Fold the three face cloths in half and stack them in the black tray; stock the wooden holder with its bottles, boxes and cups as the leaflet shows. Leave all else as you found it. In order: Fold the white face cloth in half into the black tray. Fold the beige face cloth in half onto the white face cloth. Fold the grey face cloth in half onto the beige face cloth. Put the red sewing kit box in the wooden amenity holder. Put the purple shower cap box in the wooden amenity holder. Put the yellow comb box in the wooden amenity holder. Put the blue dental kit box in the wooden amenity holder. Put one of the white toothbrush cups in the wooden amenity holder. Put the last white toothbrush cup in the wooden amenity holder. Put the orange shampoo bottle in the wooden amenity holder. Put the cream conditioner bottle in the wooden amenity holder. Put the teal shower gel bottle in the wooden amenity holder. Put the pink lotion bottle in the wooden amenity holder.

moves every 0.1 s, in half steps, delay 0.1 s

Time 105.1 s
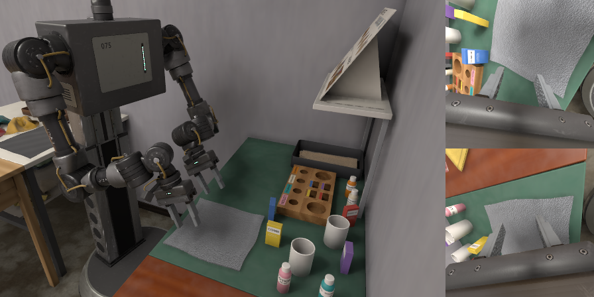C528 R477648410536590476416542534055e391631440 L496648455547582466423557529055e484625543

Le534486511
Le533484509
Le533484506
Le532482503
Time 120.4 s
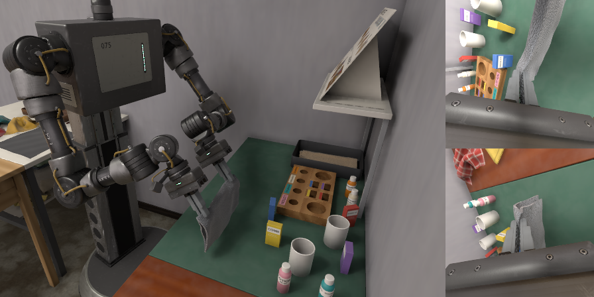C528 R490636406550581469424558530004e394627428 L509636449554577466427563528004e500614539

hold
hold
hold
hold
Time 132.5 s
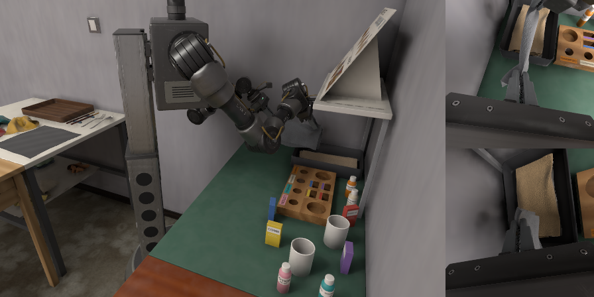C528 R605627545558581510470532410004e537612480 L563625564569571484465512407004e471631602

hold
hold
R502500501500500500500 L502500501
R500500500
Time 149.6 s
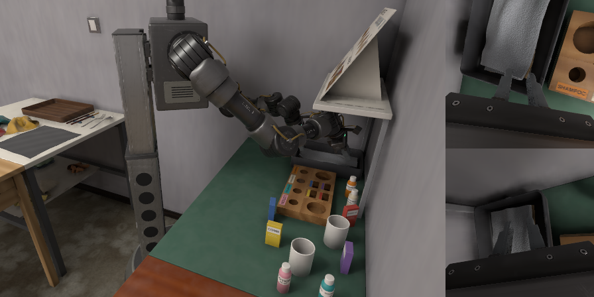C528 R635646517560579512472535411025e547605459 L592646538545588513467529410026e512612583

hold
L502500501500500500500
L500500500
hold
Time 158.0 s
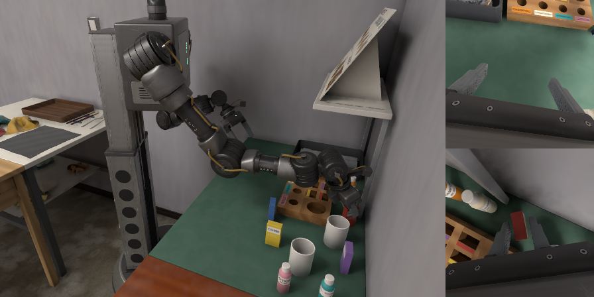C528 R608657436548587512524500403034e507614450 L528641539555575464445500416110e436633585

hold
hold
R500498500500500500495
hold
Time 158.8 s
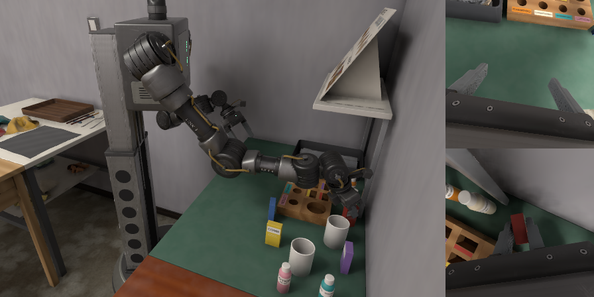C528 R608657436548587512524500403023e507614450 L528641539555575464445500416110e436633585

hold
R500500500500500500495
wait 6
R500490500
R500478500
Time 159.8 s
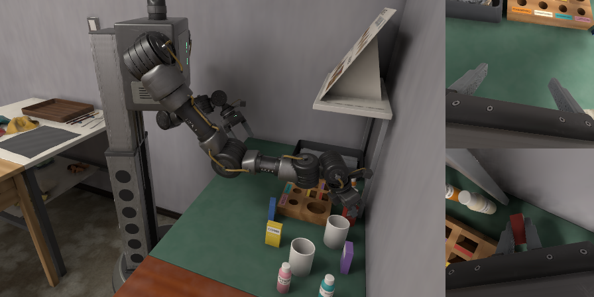C528 R608657436548587512524500403018e507614450 L528641539555575464445500416110e436633585

R500468500
R498466503500498500500
R494462513500490500500
R488462524500482500500
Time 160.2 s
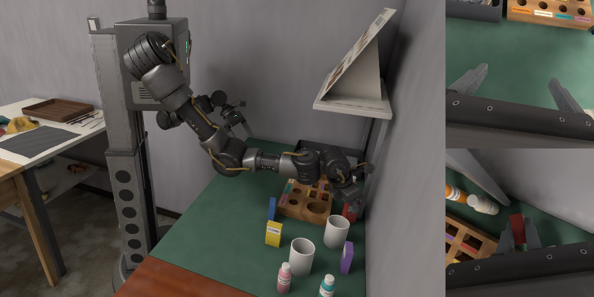C528 R607649437548587513527500404018e508613452 L528641539555575464445500416110e436633585

R486474527500476500500
R488488528500474500500
R489496526500474500500
R489498526500474500500
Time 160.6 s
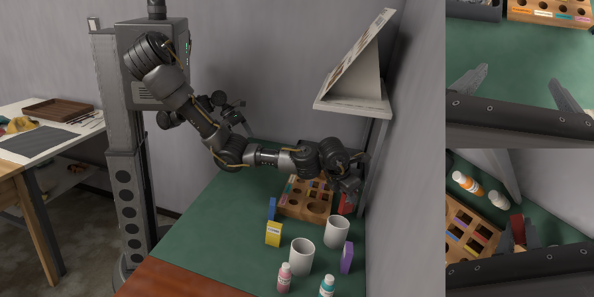C528 R605646442546586520541500409018e510612457 L528641539555575464445500416110e436633585

R487500525500474500500
R489500526500472500500
R489500526500472500500
R489500526500474500500
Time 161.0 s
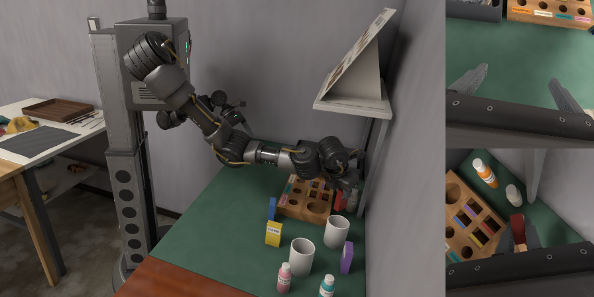C528 R603646447541586529558499418018e512610461 L528641539555575464445500416110e436633585

R489500529500474500500
R489498529499474502500
R491498530499474502500
R490500535502476501500
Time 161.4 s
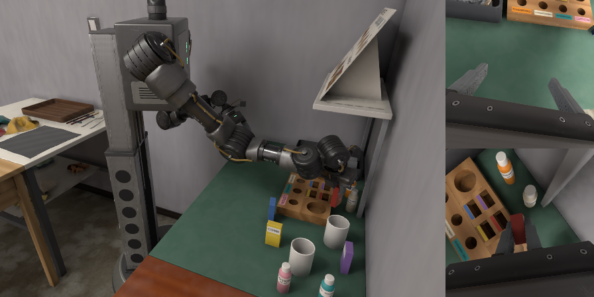C528 R600646454534587536573499432018e515607463 L528641539555575464445500416110e436633585

R490500539502476501500
R490500542500476500500
R491502540500476500500
R492502536500474500500
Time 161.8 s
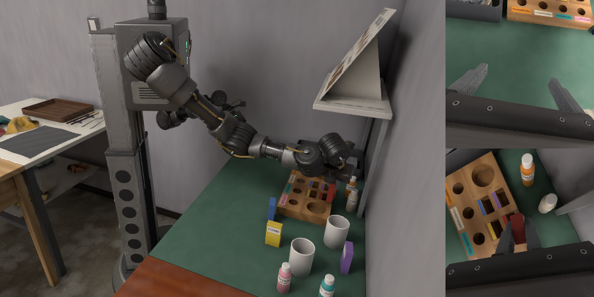C528 R599646461528587541583500444018e516605467 L528641539555575464445500416110e436633585

R493502527500474500500
R495502518500478500500
R496506509500486500500
R498510503
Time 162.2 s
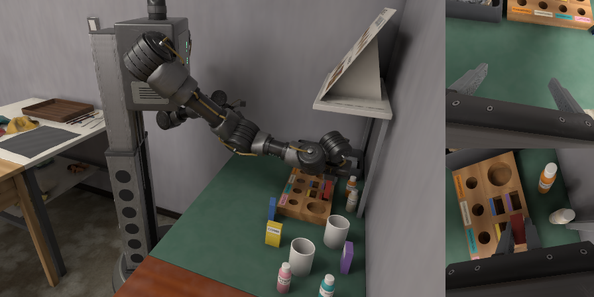C528 R597647466521587546591500459018e518603467 L528641539555575464445500416110e436633585

R500508500
hold
hold
hold
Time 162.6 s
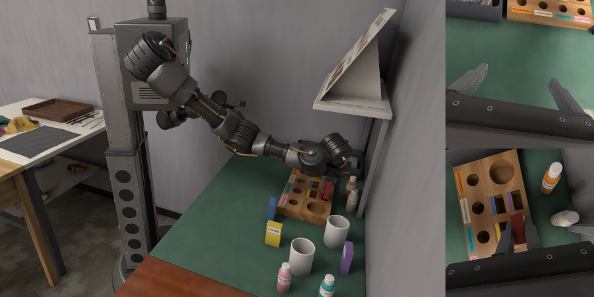C528 R597648466521587546591500459018e518603466 L528641539555575464445500416110e436633585

R500502500
R500504500
R500506500
R500506500
R500506500
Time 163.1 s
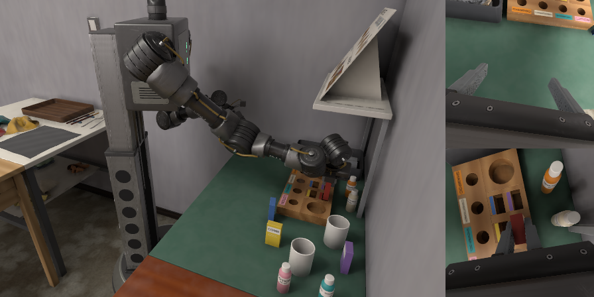C528 R597649466520587546591500460018e518604465 L528641539555575464445500416110e436633585

R500506500
R498508499
R498508499
R500508500
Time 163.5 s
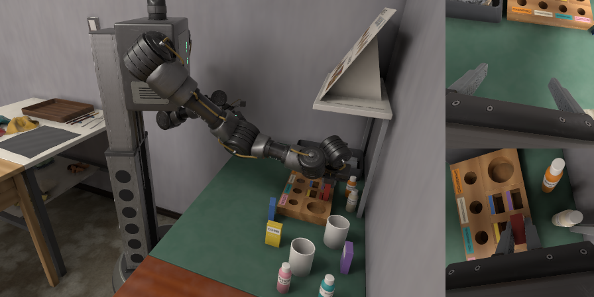C528 R597651466520587546591500460018e517605465 L528641539555575464445500416110e436633585

R500506500
R500506500
R500508500
R500508500
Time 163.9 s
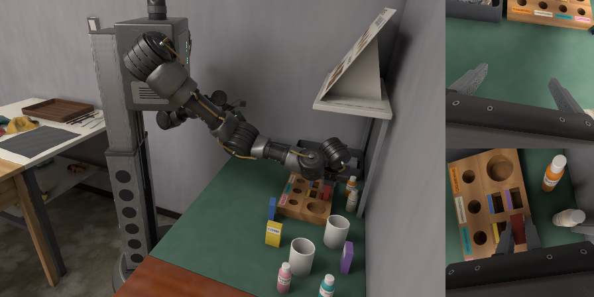C528 R597652466520587546591500460018e517605464 L528641539555575464445500416110e436633585

R500508500
R500508500
R500510500
R500510500
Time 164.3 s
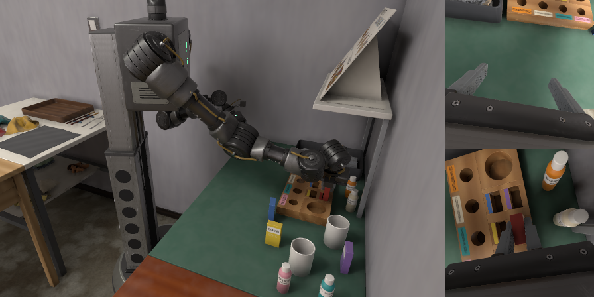C528 R597654466520587546591500459018e516606462 L528641539555575464445500416110e436633585

R500510500
R500508500
R500500500
hold
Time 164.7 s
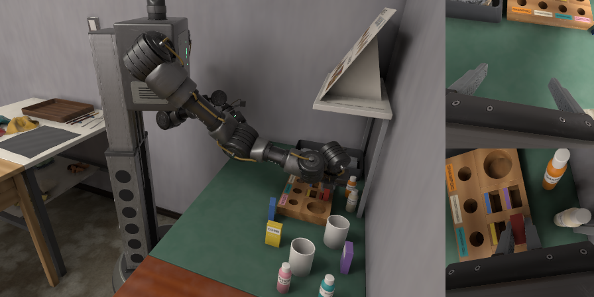C528 R597655466521587546591500459018e516606462 L528641539555575464445500416110e436633585

R500500500
hold
hold
hold
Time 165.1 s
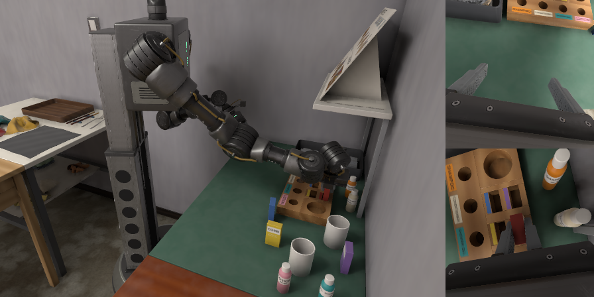C528 R597655466521587546591500459018e516606462 L528641539555575464445500416110e436633585

R500500500500500500516
hold
hold
hold
R498498499
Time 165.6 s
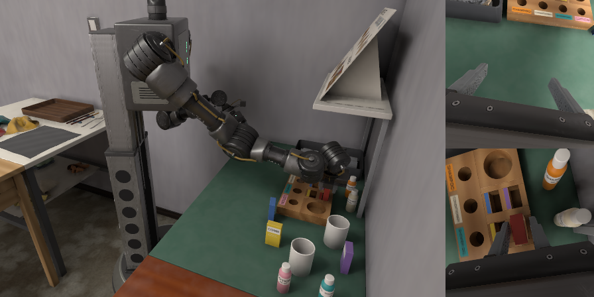C528 R597655466521587546591500459034e516606462 L528641539555575464445500416110e436633585

R498492496
R496486492
R494478488
R493472485
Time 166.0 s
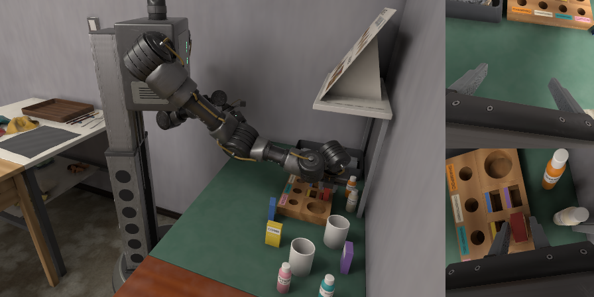C528 R597653465521587546591500459034e516605463 L528641539555575464445500416110e436633585

R493464483
R492460480
R494474488
R498490496
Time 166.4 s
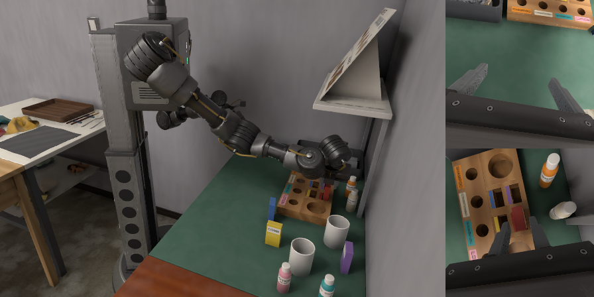C528 R595645461521586546591499459034e518603467 L528641539555575464445500416110e436633585

hold
hold
hold
R501492498500514500503
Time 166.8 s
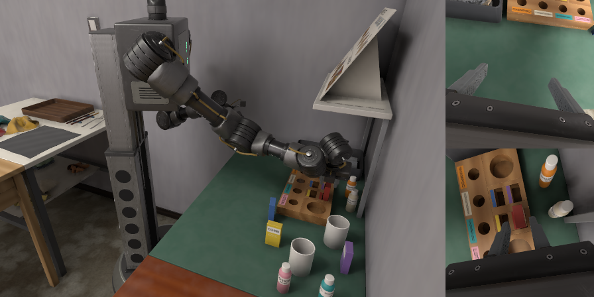C528 R595645461521587546591500459034e519602467 L528641539555575464445500416110e436633585

R501486496500528500504
R502484494501536498500
R502486490501534498503
R503488485501534498500
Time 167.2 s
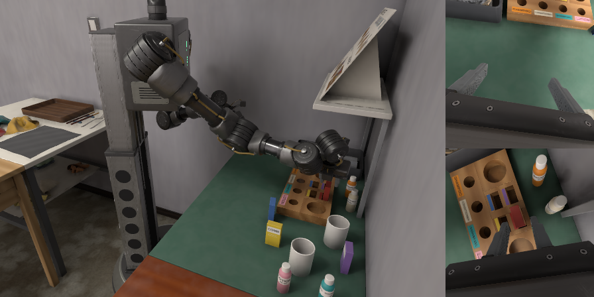C528 R595643460529586541582499443041e515605471 L528641539555575464445500416110e436633585

R503490482501534498500
R501492481501536498500
R501492478501536498504
R500494476501534498500
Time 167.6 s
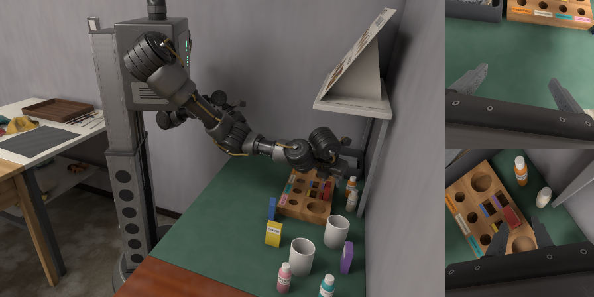C528 R596641456539586533565499424045e510609472 L528641539555575464445500416110e436633585

R498496472501534498503
R497496469501534498500
R499496467501536498500
R497496466501536498500
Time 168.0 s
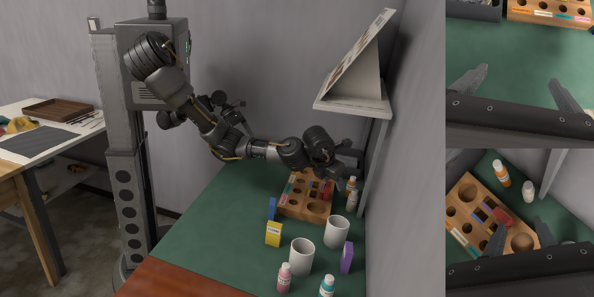C528 R596640450547585523545499411048e505615469 L528641539555575464445500416110e436633585

R495498465501534498504
R495498462501534498500
R496500461501534498503
R496500461501534498500
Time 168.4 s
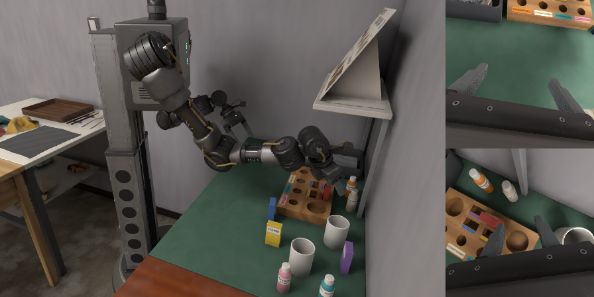C528 R595639443552585511521500402055e499619462 L528641539555575464445500416110e436633585

R493500458501534498503
R491500454500530500500
R490502449500524500503
R486504439500520503500
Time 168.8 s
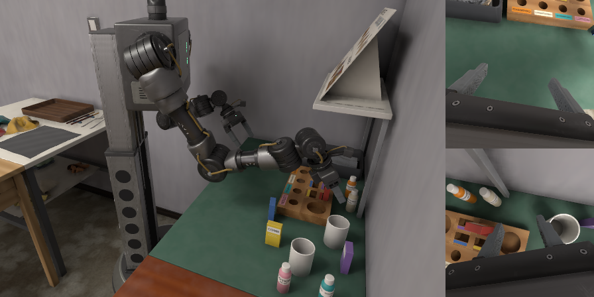C528 R593639434554584499498500400061e495622453 L528641539555575464445500416110e436633585

R483508430500520503503
R480510420500522503500
R479512412500522503503
R476514405500520503500
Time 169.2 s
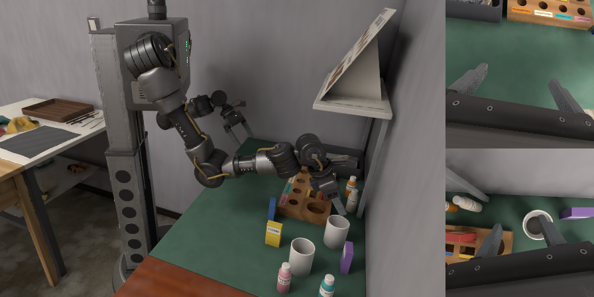C528 R590641419552585492484500401067e493622446 L528641539555575464445500416110e436633585

R474516401499520504503
R474518401499520504500
R476514402500520503500
R484508435499514502500
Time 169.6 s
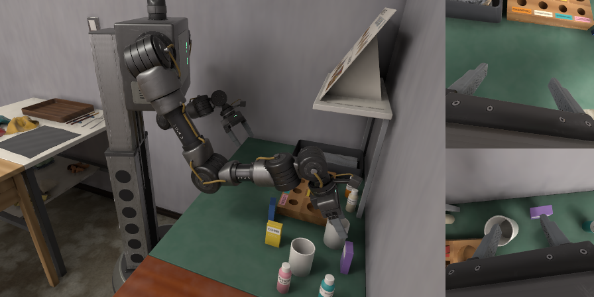C528 R584645396547587484468500405070e493622438 L528641539555575464445500416110e436633585

R493502475
hold
R500500503500500500500
hold
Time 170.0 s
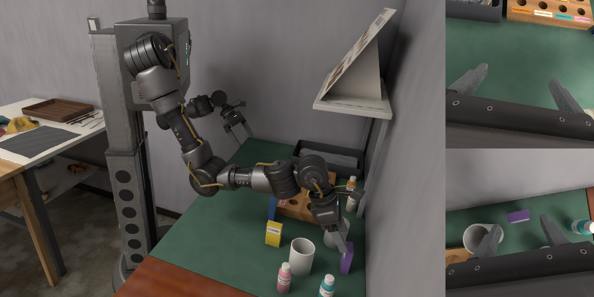C528 R583645393547587482466499406070e492622436 L528641539555575464445500416110e436633585

R500500500
R503506500500500500497
R507516497
R511526498500498500495
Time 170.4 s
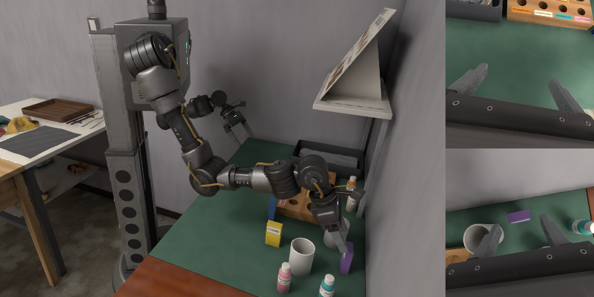C528 R584647393547587483466500406067e492621435 L528641539555575464445500416110e436633585

R512528496500498500497
R513528495500498500496
R513528495
R512528496501498498497
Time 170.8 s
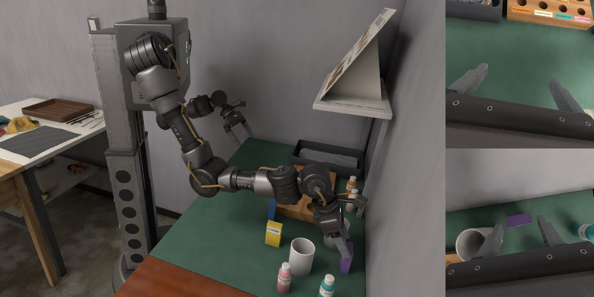C528 R587653392547587483467500406061e493621433 L528641539555575464445500416110e436633585

R514528498
R511522498
hold
hold
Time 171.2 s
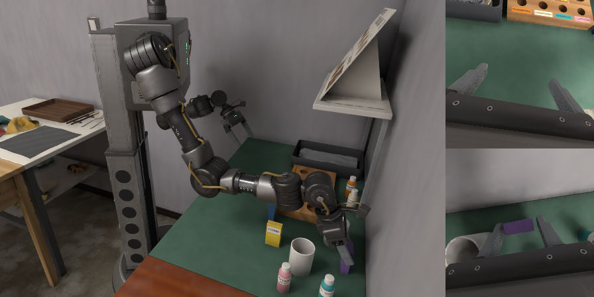C528 R589657392547587484467500405058e493620432 L528641539555575464445500416110e436633585

hold
R499500502500500500495
hold
R500500500
